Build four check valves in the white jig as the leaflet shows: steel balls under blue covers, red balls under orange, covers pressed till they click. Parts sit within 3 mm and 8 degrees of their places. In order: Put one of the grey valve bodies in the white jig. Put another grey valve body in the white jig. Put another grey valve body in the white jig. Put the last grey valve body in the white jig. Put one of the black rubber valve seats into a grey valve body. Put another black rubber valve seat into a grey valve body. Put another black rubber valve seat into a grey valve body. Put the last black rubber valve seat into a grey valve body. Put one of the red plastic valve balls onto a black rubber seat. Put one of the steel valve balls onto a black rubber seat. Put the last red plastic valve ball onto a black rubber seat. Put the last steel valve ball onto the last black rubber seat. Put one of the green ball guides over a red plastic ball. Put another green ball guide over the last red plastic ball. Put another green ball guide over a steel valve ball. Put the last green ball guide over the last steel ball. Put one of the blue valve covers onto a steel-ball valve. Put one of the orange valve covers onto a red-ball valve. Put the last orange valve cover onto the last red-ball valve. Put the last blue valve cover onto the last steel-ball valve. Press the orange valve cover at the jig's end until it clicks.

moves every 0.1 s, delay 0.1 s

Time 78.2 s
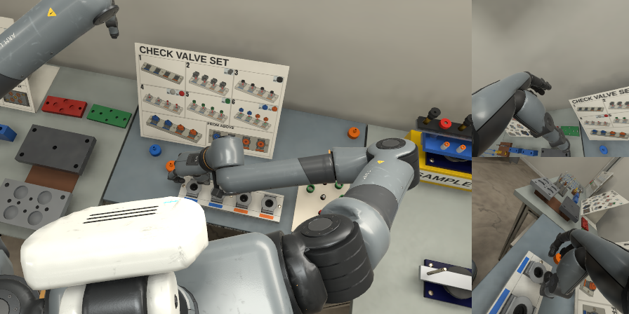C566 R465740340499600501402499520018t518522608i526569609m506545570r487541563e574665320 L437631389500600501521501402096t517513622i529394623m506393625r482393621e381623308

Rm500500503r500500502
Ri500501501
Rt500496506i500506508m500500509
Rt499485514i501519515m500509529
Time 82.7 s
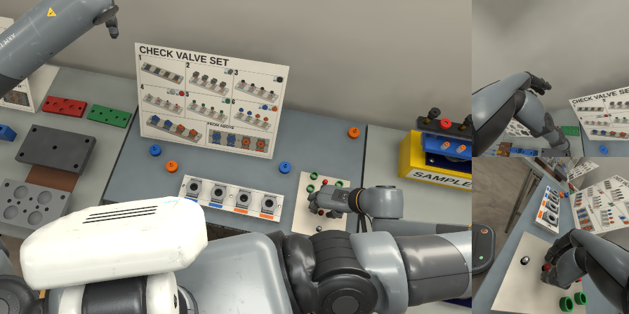C566 R558753322500600501411499545019t517529624i525564625m506565625r487540567e605630271 L437631389500600501521501402096t517513622i529394623m506393625r482393621e381623308

R500500500t500505500i499495500m500495500
Rt500505500i499495500m500495500
Rt500505500i499494500m500495500
R500500500t500500499i500499500m500495500
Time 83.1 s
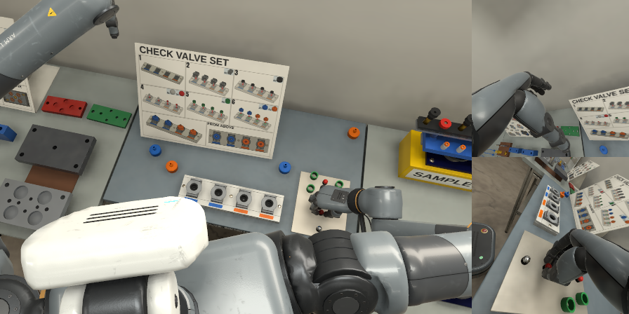C566 R558753322500600501411499545008t517534624i525559625m506559625r487540567e605631271 L437631389500600501521501402096t517513622i529394623m506393625r482393621e381623308

Rt500500499m500495500
R500499500t501505499i500496499m500499500
R500495500t501509499i500494499m500500499r500500498
R498490500r500500497
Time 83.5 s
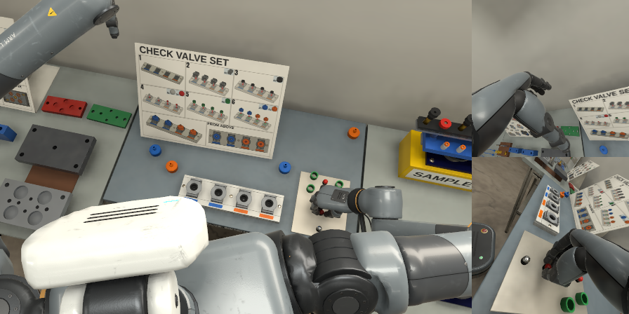C566 R558752322500600501411499545007t517534624i524558625m506556625r487540567e605631271 L437631389500600501521501402096t517513622i529394623m506393625r482393621e381623308

R487486501500497500500t500507498m500499498
R474485502500494500500m500498499r500500497
R465487504499493500500t501506498r500500497
R462490506499493500500
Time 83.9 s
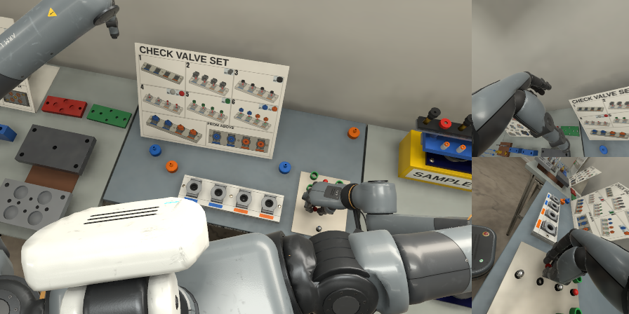C566 R550747322500600501408499540006t516535624i524558626m506557624r487540564e604626274 L437631388500600501521501402096t517513622i529394623m506393625r482393621e381623308

R462491507500493500500e497507519
R465492506500493500500
R467494505500494501500
R466495506500494501500e496510522
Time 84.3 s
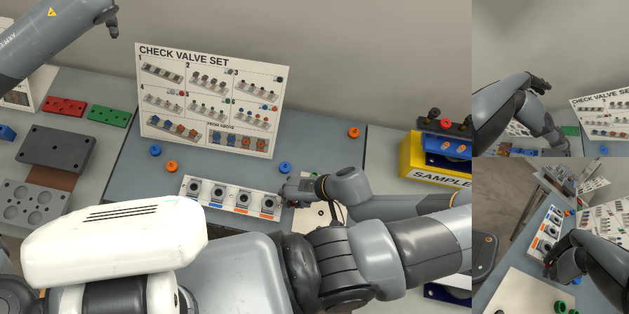C566 R534743325500600501404500530006t516535624i524558626m506557625r487540562e603628283 L437631389500600501521501402096t517513622i529394623m506393625r482393621e381623308

R463499506500493501500e494515526
R469505505500494501500e493516526
R483511503499496500500e494515517
R495511501499498500500
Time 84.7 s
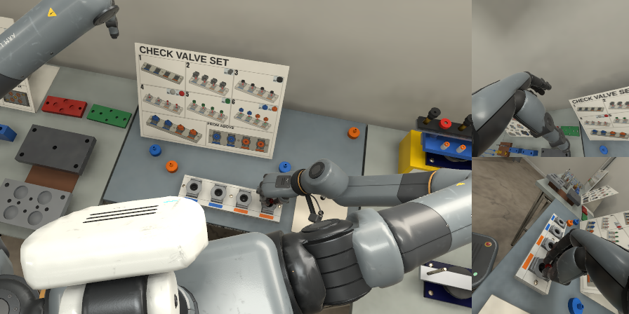C566 R521743327499600501402499521006t516535624i524558626m506557625r487540562e600633293 L437631389500600501521501402096t517513622i529394623m506393625r482393621e381623308

R500506499
hold
R499500500
hold
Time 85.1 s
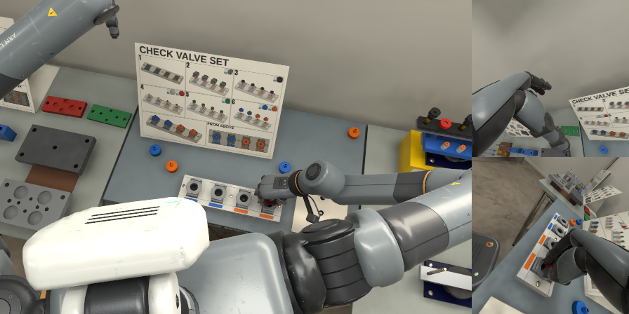C566 R520746326499600500402499520006t516535624i524558626m506557625r487540562e599636295 L437631388500600501521501402096t517513622i529394623m506393625r482393621e381623308

hold
hold
Rt502505499i500496499r500501499
R501500499500499500500t501502500i500498500m500499500r500501500
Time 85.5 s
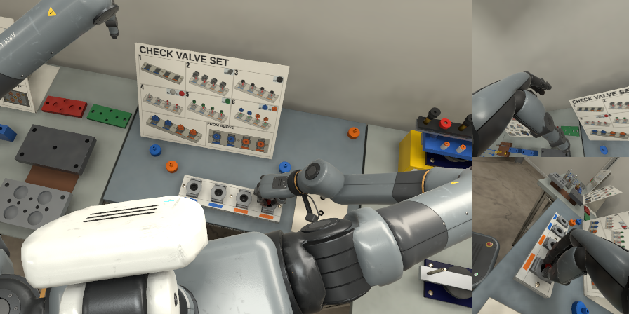C566 R519747327499600500402499520006t516535624i524558626m506557625r487540562e599637295 L437631389500600501521501402096t517513622i529394623m506393625r482393621e381623308

Rt500499500i500501500m500501500r500499500
R500499500500501500500i500501500m500502500r500499501
R500494501500504500500t500498500i500502500m500503500
R502490500500506500500t500498500i500503500m500503500
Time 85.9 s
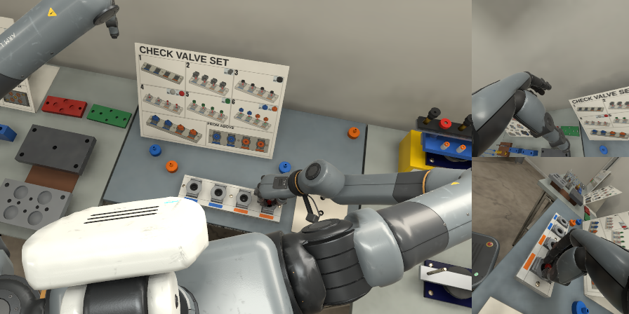C566 R520746327499600500402499520009t516533624i525560626m506558625r487540562e599637295 L437631389500600501521501402096t517513622i529394623m506393625r482393621e381623308

R508488501501511500500t500495499i501506499m500505500
R514489502500516500500t500493499i501508499m500508500r500500502
R517493501500517500500m500506500r500500503
R518498502500517500500i500503500r500500504
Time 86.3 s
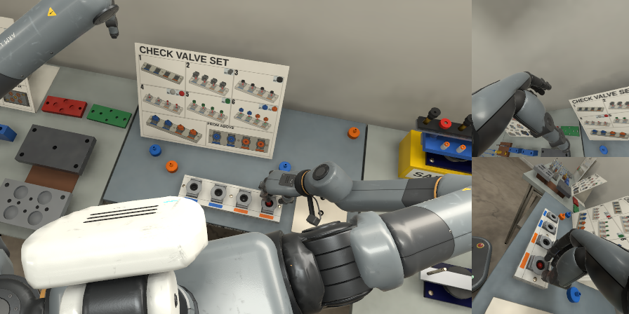C566 R523742327499600500406499535018t516530624i525564625m506563625r487540562e601631290 L437631389500600501521501402096t517513622i529394623m506393625r482393621e381623308

R519501502500517500500t501499500
R520503503500518500500
R520504503500518499500
R521504503501519499500i500500499
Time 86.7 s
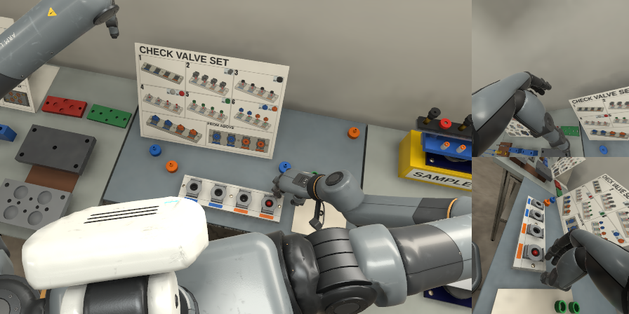C566 R533742329499600500422499562024t517526623i525568625m506567625r487540566e604632279 L437631389500600501521501402096t517513622i529394623m506393625r482393621e381623308

R521504503501519500500
R522504503500519500500
R521504503500519500500
R521504504500519499500
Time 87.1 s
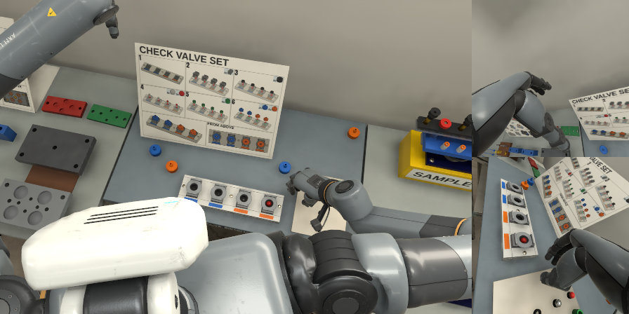C566 R541743330499600500440499580024t517526623i525567624m506567625r487540566e605633270 L437631389500600501521501402096t517513622i529394623m506393625r482393621e381623308

R521504504500519499500e500503490
R521504503501518500500e500504488
R521504502501518500500e500503489
R521504503500519499500e500504491
